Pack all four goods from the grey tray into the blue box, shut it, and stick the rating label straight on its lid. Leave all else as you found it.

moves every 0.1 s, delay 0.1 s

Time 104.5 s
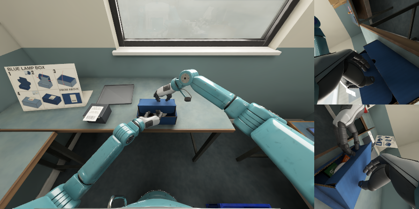C546 R510611367499594534400499501029t515524625i521568625m504569625e580570299 L496618347501534594400500501029t515475624i521431626m505431626e426613250 E500546

R500509496 L499499491e503503490
R500510496i501502500 L499496486
R501510496 L497493484
R500509496 L494492483m499500500
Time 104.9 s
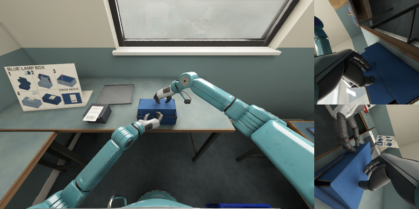C546 R510614366500594534400499501029t515524625i521569625m504569625e581571298 L495617342501534594400500501031t515475624i521431626m504429626e426614246 E500546

R500508497i502502501 L489489485m500501499
R500509497 L484485487m500502499
R500510497 L478480490
R499510497i501501500 L473478493
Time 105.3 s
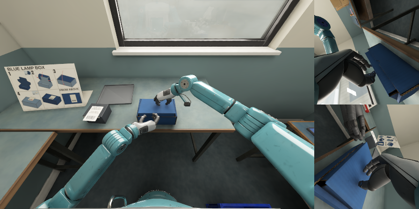C546 R511617365500594534400499501030t515524625i522570626m504569625e581573297 L490612336501534594400500501030t515475624i521431626m504430625e422613241 E500546

R499507498 L480484496
L492493498
Ri500501500
hold
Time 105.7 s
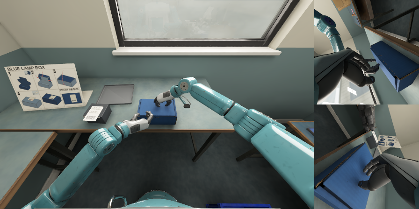C546 R510619364500594534400499501030t515524625i522570625m504569625e581574297 L483606334501534594400500501030t515475624i521431626m504431625e414611241 E500546

Ri499500500
hold
L500501501
hold
R500501501
hold
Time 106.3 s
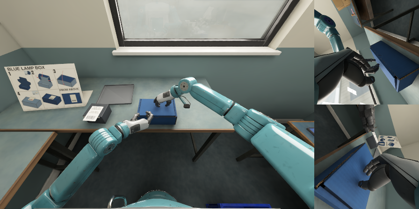C546 R510619364500594534400499501030t515524625i521569625m504569625e581574297 L483606334501534594400500501030t515475624i521431626m504431625e414611241 E500546

Ri500500501
hold
R500502501
R500504501
R501506501
R501506501i501501500
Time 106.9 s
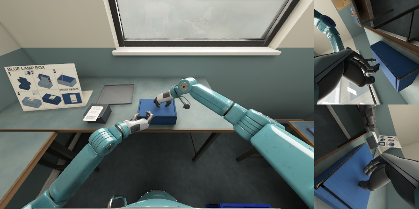C546 R510620364500594534400499501029t515524625i521569626m504569625e581575297 L483606334501534594400500501030t515475624i521431626m504431625e414611241 E500546

R500506501
R500506501
R501508500i500501500
R501510500
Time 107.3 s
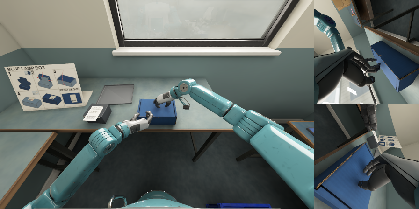C546 R510621364499594534400499501029t515524625i521568625m504569625e581575296 L483606335501534594400500501030t515475624i521431626m504431625e414611241 E500546

R502511500i500503500
R501500501500500499500
Ri501504501
hold
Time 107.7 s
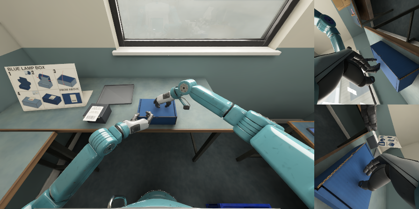C546 R510621364499594534400498501029t515525625i521569625m504569625e581575296 L483606334501534594400500501030t515475624i521431626m504431625e414611241 E500546

hold
hold
hold
R505491503499506501500 L485500503497496494500
R509481506497513502500 L470500505495492489500
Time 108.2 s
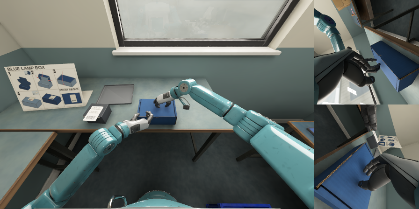C546 R510621364499594534400499501029t515525625i521570625m504569625e581575296 L483606334501534594400500501030t515475624i521431626m504431625e414611241 E500546

R511478507497519504500i500499500 L461503506493489485500
R512483507497522505500t500501500i500497500m500499500 L459507506492487483500
R513488508496524506500 L460509506492486482500
R512490508496524506500t500503500i500497500m500497500 L463509505493485482500e505502477
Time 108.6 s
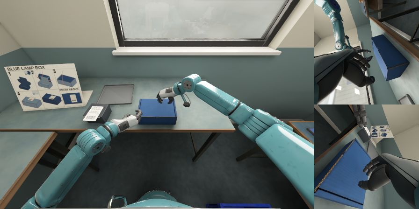C546 R515613366502595530404494526030t515525625i521570626m504569625e585574296 L468608337495544590403520485030t515475624i521431626m504431625e409609234 E500546

R511491507496524507500t501504499m500499499 L464508504493485482500e510504478
R512492506496524507500t501508498i499495499m500498499 L465507503494486482500e510503481
R513493506496524506500t500501500i500499500m499500500 L465507502494486481500
R512493507496523506500t500503499i500497499m500499500 L465506501494486481500t500501501
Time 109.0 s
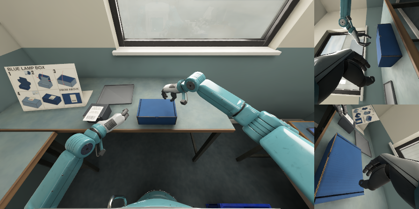C546 R520610369502597523420488558022t515529624i521566625m504567624e588574294 L452612338491555583417542463030t515475624i521431626m504431625e411610225 E500546

R512494507497523506500t500498501i500499500m500500501 L464506501495486481500
R512495506497524506500t500502500i500496500m500496500 L464505500495486481500
R513495506496524506500t500502501 L463504498496487481500
R513494506496524507500i500497500m500495500 L462503497496487480500
